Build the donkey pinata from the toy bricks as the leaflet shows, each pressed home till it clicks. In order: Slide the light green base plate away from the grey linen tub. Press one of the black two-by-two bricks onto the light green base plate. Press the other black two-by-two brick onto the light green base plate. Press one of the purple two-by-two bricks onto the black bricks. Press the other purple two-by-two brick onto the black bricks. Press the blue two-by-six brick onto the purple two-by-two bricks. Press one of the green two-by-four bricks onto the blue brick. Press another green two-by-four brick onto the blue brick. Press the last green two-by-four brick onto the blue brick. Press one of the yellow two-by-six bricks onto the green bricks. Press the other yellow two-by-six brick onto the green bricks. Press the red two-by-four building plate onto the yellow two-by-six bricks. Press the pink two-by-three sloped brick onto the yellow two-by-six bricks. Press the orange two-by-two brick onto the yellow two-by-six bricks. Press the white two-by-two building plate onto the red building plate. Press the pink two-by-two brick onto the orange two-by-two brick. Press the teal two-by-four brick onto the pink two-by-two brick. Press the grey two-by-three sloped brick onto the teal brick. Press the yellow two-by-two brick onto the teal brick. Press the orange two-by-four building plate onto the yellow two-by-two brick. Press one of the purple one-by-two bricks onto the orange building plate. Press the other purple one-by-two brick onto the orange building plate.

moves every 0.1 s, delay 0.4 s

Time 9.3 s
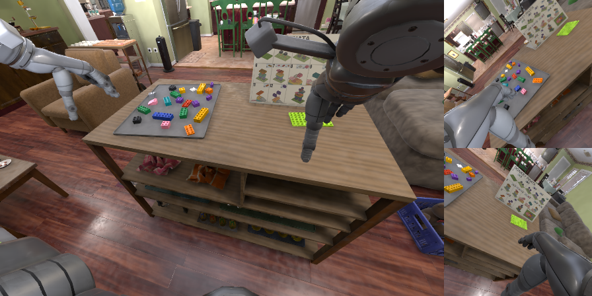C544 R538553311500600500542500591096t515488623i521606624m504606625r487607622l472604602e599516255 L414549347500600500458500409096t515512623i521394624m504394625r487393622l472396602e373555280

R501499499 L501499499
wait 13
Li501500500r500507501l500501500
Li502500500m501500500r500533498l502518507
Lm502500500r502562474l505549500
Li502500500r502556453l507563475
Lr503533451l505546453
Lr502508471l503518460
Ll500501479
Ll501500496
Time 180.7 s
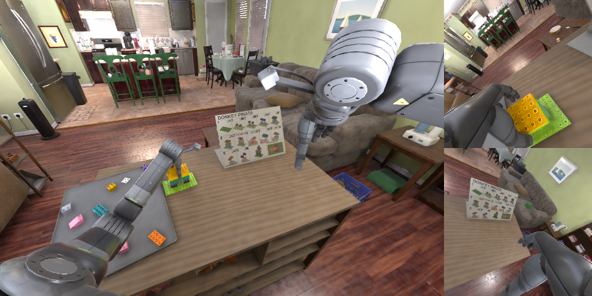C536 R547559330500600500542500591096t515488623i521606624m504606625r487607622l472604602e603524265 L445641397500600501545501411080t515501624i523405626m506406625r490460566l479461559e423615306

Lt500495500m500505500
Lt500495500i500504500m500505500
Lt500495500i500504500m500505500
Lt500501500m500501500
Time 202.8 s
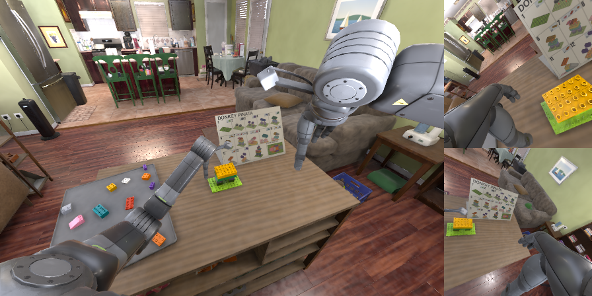C536 R546559330500600500542500591096t515488623i521606624m504606625r487607622l472604602e602524265 L474634389500600501542500409076t515499624i524408625m506408625r490460566l479461560e441617311

L450515483500495500500
L450516483500495501500e466499472
L451517484500495501500
L455519486500496500500
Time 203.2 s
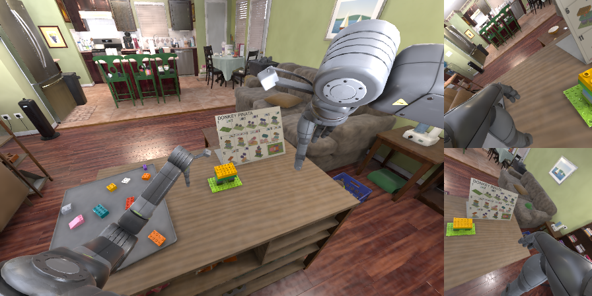C536 R546559330500600500542500591096t515488623i521606624m504606625r487607622l472604602e603524265 L454640383501600501548500412076t515499624i524408625m506408625r490460566l479461560e426620301

L462521487500497500500
L475520491
L488517495
L497510498
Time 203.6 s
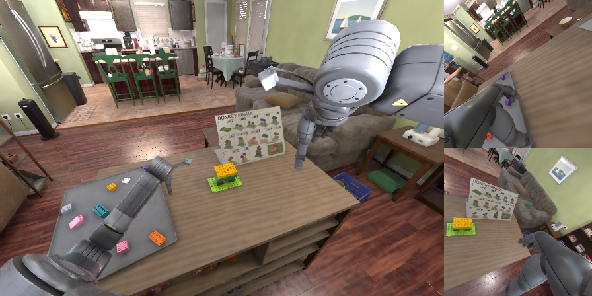C536 R547559330500600500542500591096t515488623i521606624m504606625r487607622l472604602e603524266 L435647377500600501554501416076t515499624i524408625m506408625r490460566l479461560e413621290

L500504499
hold
hold
hold
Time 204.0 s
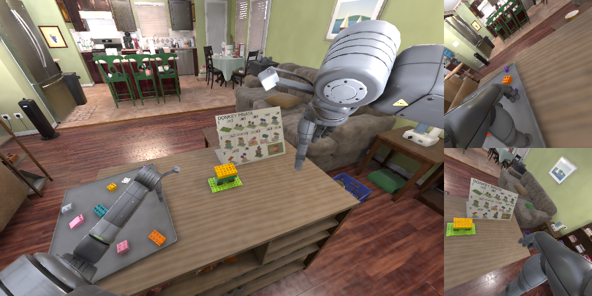C536 R547559330500600500542500591096t515488623i521606624m504606625r487607622l472604602e603524266 L426655375501600501555500417076t515499624i524408625m506408625r490460566l479461560e408621282

L501501499500499500500
L501505498
L501508498499499500500
L500509498
L500508498
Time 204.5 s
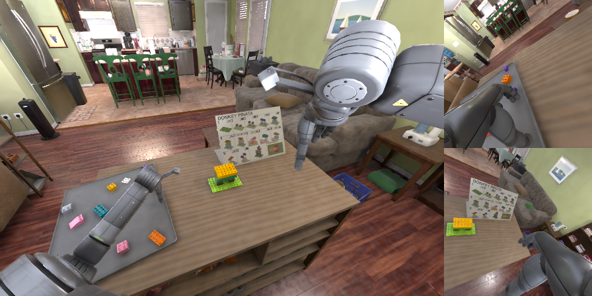C536 R547559330500600500543500591096t515488623i521606624m504606625r487607622l472604602e603524266 L426655375500600501555500417076t515499624i524408625m506408625r490460566l479461560e408621282

L501508498
L506504500
L512501503
L518500505
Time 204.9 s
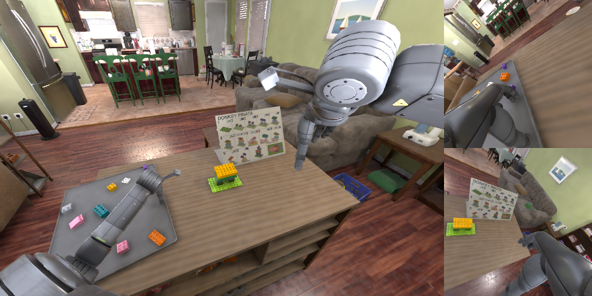C536 R547559330500600500542500591096t515488623i521606624m504606625r487607622l472604602e603524266 L426659374500600500556500417076t515499624i524408625m506408625r490460566l479461560e409622281

L521500507m500500501
L524500507
L527500508
L529500509499501500500
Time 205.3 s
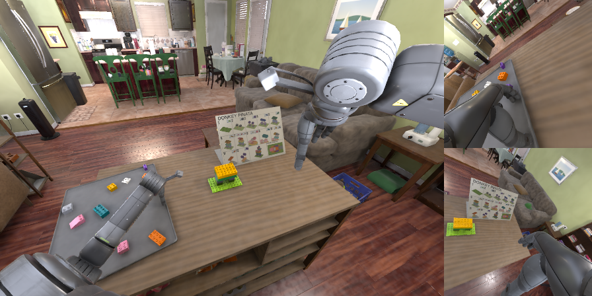C536 R547559330500600500543500591096t515488623i521606624m504606625r487607622l472604602e603524266 L428661375500600500556500417076t514499624i524408625m506407625r490460566l479461560e411623282

L530500509
L531500510t502500500
L532500510m501501500e519501515
L531500510
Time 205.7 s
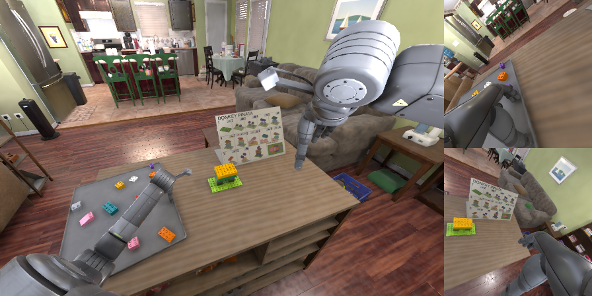C536 R547559330500600500542500591096t515488623i521606624m504606625r487607622l472604602e603524266 L437660378500600500556500417076t514498624i523408625m506407625r490460566l479461560e417624286

L530500509t502501500
L529500509500501499500
L528500508
L526500507
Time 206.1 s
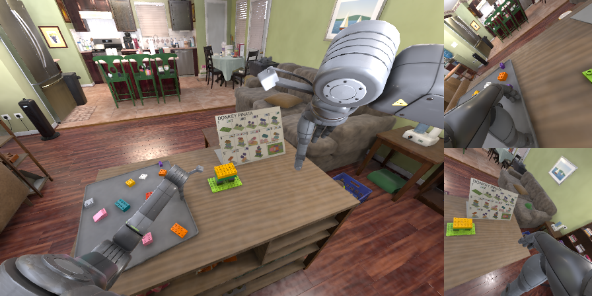C536 R547559330500600500543500591096t515488623i521606624m504606625r487607622l472604602e603524266 L448660382499600500556500417076t515498624i523408625m506407625r490460566l479461560e424625292

L524500506
L520500506i501500501
L516500504
L510500502m500500501
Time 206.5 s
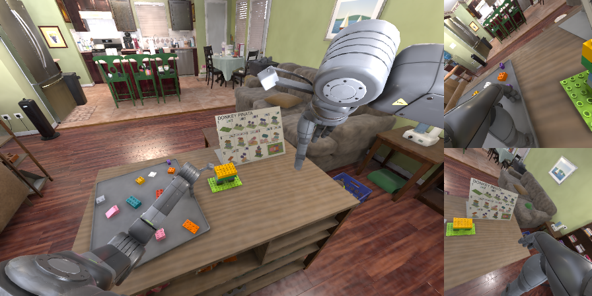C536 R546559330500600500542500591096t515488623i521606624m504606625r487607622l472604602e603524266 L459660386500600500555500416076t515499624i523408625m506408625r490460566l479461560e432625297

hold
L501500499500500500500i500501500
Li500501499
hold
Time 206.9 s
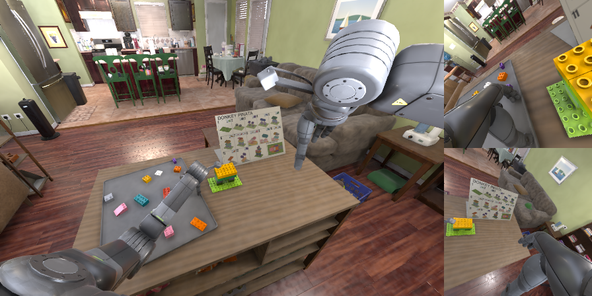C536 R546559330500600500543500591096t515488623i521606624m504606625r487607622l472604602e602524266 L466660389500600500555500416076t515499624i524407626m507408625r490460566l479461560e438625300

L499497498
L497491497
L496483497
L495477497t499500500i500499500m500500499
L496476497
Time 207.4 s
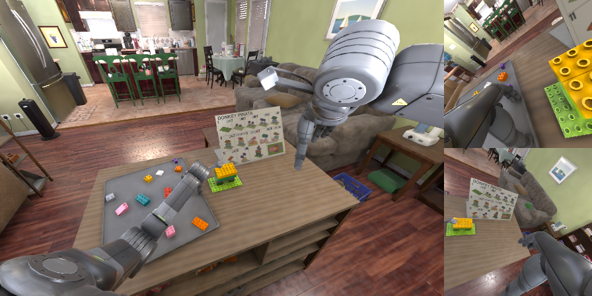C536 R546559330500600500542500591096t515488623i521606624m504606625r487607622l472604602e602524266 L467660389500600500555500416076t515499624i524408625m507408626r490460566l479461560e439625301

L496479497
L498484497
hold
hold
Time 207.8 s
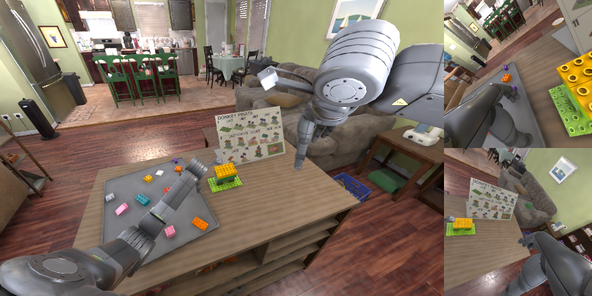C536 R546559330500600500542500591096t515488623i521606624m504606625r487607622l472604602e602524265 L465654388500600500555500416076t516499624i524408625m507408626r490460566l479461560e438624301

hold
L501491499500501500500t500502500i500498500m500498500
L505482500501502500500
L517473503502504501500
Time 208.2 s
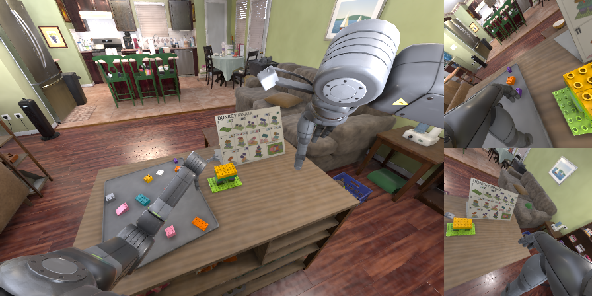C536 R546559330500600500542500591096t515488623i521606624m504606625r487607622l472604602e602524265 L464649387500600500555500416076t515499624i524408625m507408625r490460566l479461560e437623302

L530470506503506502500
L543470508504508502500e522488520
L549472510504509502500
L552475511505510502500
L553477511505509502500
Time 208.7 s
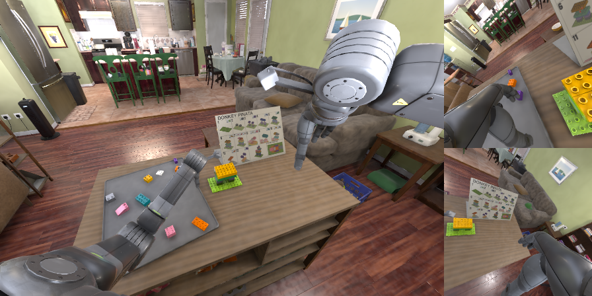C536 R546559330500600500543500591096t515488623i521606624m504606625r487607622l472604602e603524265 L467644388500600501553501415080t515501624i524406625m507406625r490460566l479461560e438622304

L551483511504508501500
L548488510504507501500
L533499507503505500500
L520507503
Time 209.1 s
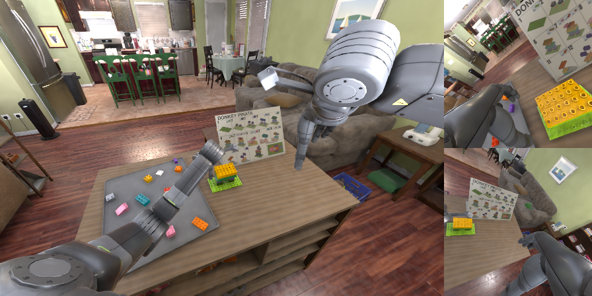C536 R546559330500600500543500591096t515488623i521606624m504606625r487607622l472604602e602524265 L484634392497600506542507410080t515501624i524406625m507406625r490460566l479461560e448617312

L507508500
L501503499500500500500
hold
hold
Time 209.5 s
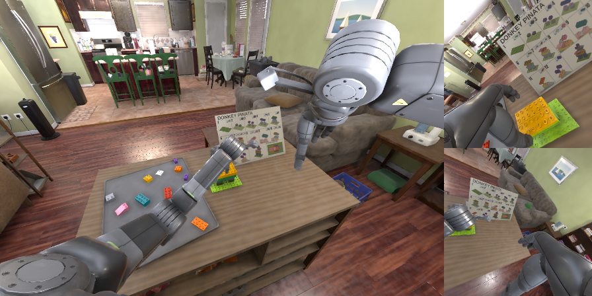C536 R546559330500600500543500591096t515488623i521606624m504606625r487607622l472604602e602524265 L502629397496599511533512406080t515501624i524406625m507406625r490460566l479461560e459613316

hold
L500503499
L500507499
L499512499
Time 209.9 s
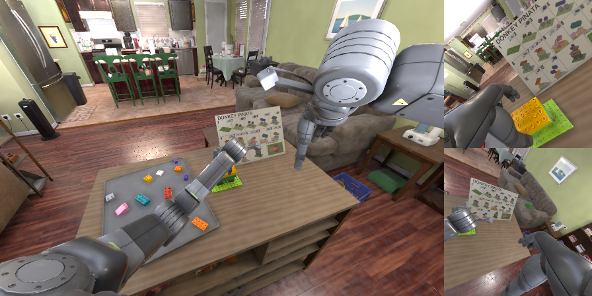C536 R546559330500600500542500591096t515488623i521606624m504606625r487607622l472604602e602524265 L504632397496599511533512406080t515501624i524406625m507406625r490460566l479461560e461613315

L499513500
L499513500
L500510500500500501500
L500506499
hold
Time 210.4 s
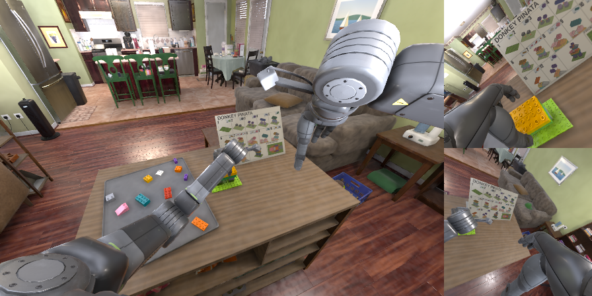C536 R546559330500600500542500591096t515488623i521606624m504606625r487607622l472604602e602524265 L504634397496599512533512406080t515501624i524406625m507406625r490460566l479461560e460614314

hold
hold
Lt500495500i500506500m500505500
hold
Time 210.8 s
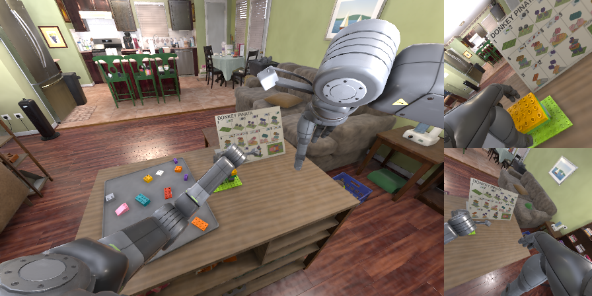C536 R546559330500600500543500591096t515488623i521606624m504606625r487607622l472604602e602524265 L503639398496599511533512406080t515501624i524406625m507406625r490460566l479461560e460615313

Lt500495500i500506500m500505500
Lt500495500i500506500m500505500
Lt500495500i500506500m500505500
Lt500495500i500506500m500505500
Lt500495500i500505500m500505500
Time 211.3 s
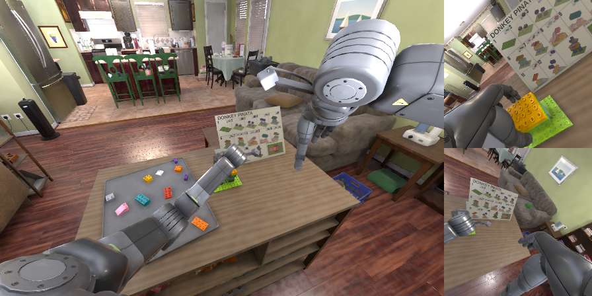C536 R546559330500600500542500591096t515488623i521606624m504606625r487607622l472604602e602524265 L503639398496599511533512406071t515497624i524411625m507410625r490460566l479461560e460615313

Lt499500500i499500500m500505500
Lt500499500i500501500m499500500
Lt500488500i499506500m500504500r500500499l500500499
Lt502470496i499514499m500511498r500500497l500500498
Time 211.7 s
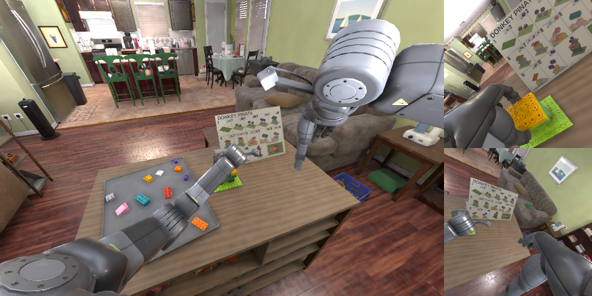C536 R546559330500600500542500591096t515488623i521606624m504606625r487607622l472604602e602524265 L503639398495599511533512406061t515493624i524417625m507416625r490460566l479461560e460615313

Lt504455489i498522497m500520495l501500497
Lt504453486i498524495m499523493r500500497
Lt504453486i498527495m499525493r500500497l501499497
Lr500500497
Lr500500497l500500498
